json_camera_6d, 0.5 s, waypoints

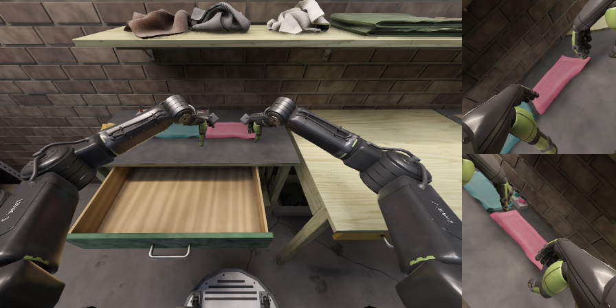R 96 -80 659, -4 61 79, -26 -77 59, 40, tips 15 19 125, 21 74 125, 4 75 125, -12 75 121, -28 77 109. L -103 -86 660, 3 61 79, -30 76 -58, 96, tips 16 12 123, 21 -103 125, 4 -106 125, -13 -106 121, -28 -102 104. Base. Head 0 45. Camera 1279, 0 -70 -71
{"right": {"position": [0.096, -0.080, 0.659], "rotation": [-0.965, 0.179, -0.191, -0.259, -0.768, 0.585], "gripper": 0.040, "thumb": [0.015, 0.019, 0.125], "index": [0.021, 0.074, 0.125], "middle": [0.004, 0.075, 0.125], "ring": [-0.012, 0.075, 0.121], "little": [-0.028, 0.077, 0.109]}, "left": {"position": [-0.103, -0.086, 0.660], "rotation": [0.955, 0.217, -0.203, -0.295, 0.762, -0.576], "gripper": 0.096, "thumb": [0.016, 0.012, 0.123], "index": [0.021, -0.103, 0.125], "middle": [0.004, -0.106, 0.125], "ring": [-0.013, -0.106, 0.121], "little": [-0.028, -0.102, 0.104]}, "base": [0.000, 0.000, 0.000], "head": [-0.001, 0.786]}

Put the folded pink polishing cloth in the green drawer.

{"right": {"position": [0.096, -0.090, 0.676], "rotation": [-0.965, 0.179, -0.191, -0.259, -0.768, 0.586], "gripper": 0.036, "thumb": [0.015, 0.022, 0.125], "index": [0.021, 0.072, 0.125], "middle": [0.004, 0.072, 0.125], "ring": [-0.012, 0.073, 0.121], "little": [-0.028, 0.075, 0.109]}, "left": {"position": [-0.102, -0.094, 0.677], "rotation": [0.955, 0.217, -0.202, -0.295, 0.762, -0.576], "gripper": 0.065, "thumb": [0.015, -0.009, 0.125], "index": [0.021, -0.083, 0.126], "middle": [0.004, -0.085, 0.125], "ring": [-0.012, -0.084, 0.122], "little": [-0.027, -0.079, 0.109]}, "base": [0.001, 0.000, 0.000], "head": [-0.003, 0.785]}
